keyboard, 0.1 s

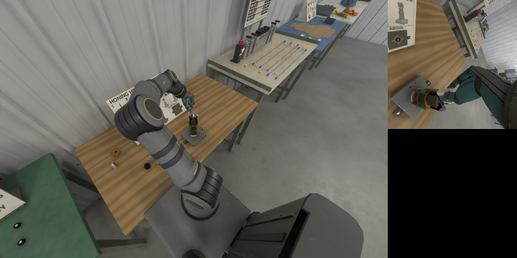R -23 543 551, 11 95 -29, 69 13 71, 0, tips 13 31 104, 13 49 106, 6 38 54. Base. Camera 761, 0 80 61, 100 0 0

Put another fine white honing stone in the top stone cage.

> f1
